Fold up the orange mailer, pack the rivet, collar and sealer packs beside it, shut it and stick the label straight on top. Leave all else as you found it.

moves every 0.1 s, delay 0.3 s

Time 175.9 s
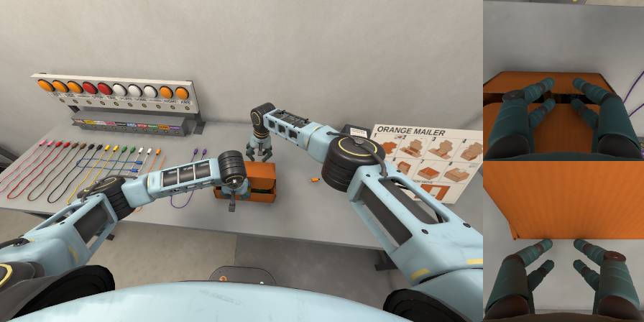C553 R515642364500600500400500508030t519477631i519523631m481523631r481477631e552568299 L492641319502599517400500508025t519521631i519479631m481479631r481521631e417594290 E504553

R498473468t501500500i500499499 Lm500499500
R499479465e533486499
R499488468
R499499474i500499500
R499508481
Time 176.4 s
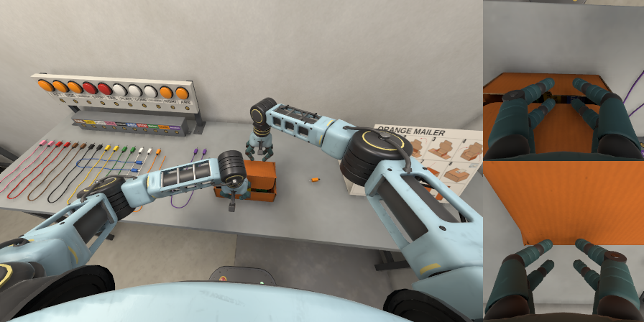C553 R514633357501600501400500509032t518477631i519524631m481523631r481477631e565563300 L492641319502599517400500508025t519521631i519479631m481479631r481521631e417593290 E504553

R499512486
R499512489 L498498494r500499500
R500508492 L494494483499501500500
R500508494t499500500 L484489475497501500500m500501500
R500510494 L471484472495501501500
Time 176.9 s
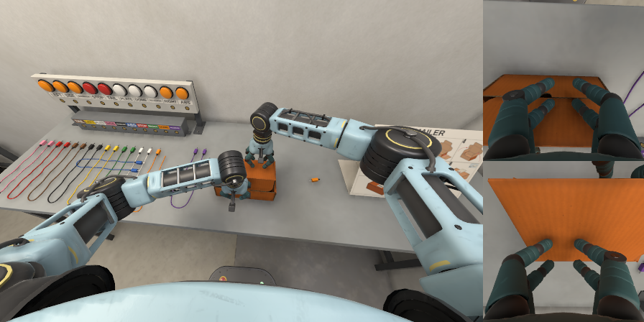C553 R514634348500600501400500509030t519477631i519523631m481523631r481477631e571563298 L492641319502599517400500508025t519521631i519479631m481478631r481521631e417594290 E504553

R500514494 L455481480493500501500e460486489
R500516494 L442480493492500501500
R500516495t501500500 L435481504491500501500
R500514496 L435482510491500501500
R500511497i500501501 L443485510492500501500
